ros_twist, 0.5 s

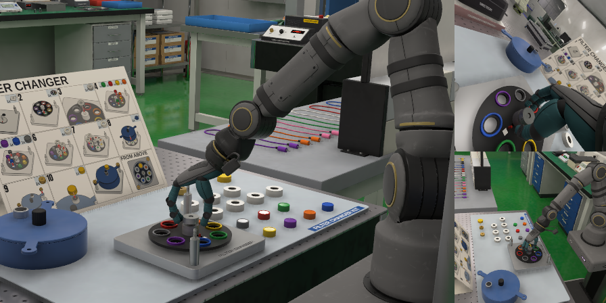R 474 32 73, -1 -1 -100, 95 31 -2, 36, tips 12 15 104, 20 63 105, 6 63 105. Base. Camera -357 995 537, 60 -76 -26, -78 -63 4

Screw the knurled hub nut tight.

twist: {linear: {x: 0.001, y: -0.002, z: 0.002}, angular: {x: 0.01, y: 0.00, z: 1.28}}
gripper: {position: 0.036}
thumb: {thumb_x: 0.000, thumb_y: 0.000, thumb_z: 0.000}
index: {index_x: 0.000, index_y: 0.000, index_z: 0.000}
middle: {middle_x: 0.000, middle_y: 0.000, middle_z: 0.000}
cmd_vel: {linear: {x: 0.000, y: 0.000}, angular: {z: 0.000}}
